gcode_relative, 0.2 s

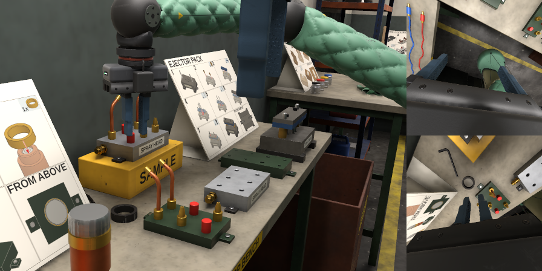R 790 112 179, 0 0 -100, -69 -72 0, 18. L 514 453 351, 0 0 -100, 0 -100 0, 110. Camera 465 835 403, 25 -93 -28, -96 -27 4

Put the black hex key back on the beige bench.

T1 G91 G1 X-35.2 Y5.6 Z8.8 A-0.1 B-0.4 C0.0 S55.0
T2 G91 G1 X-0.1 Y0.1 Z0.0
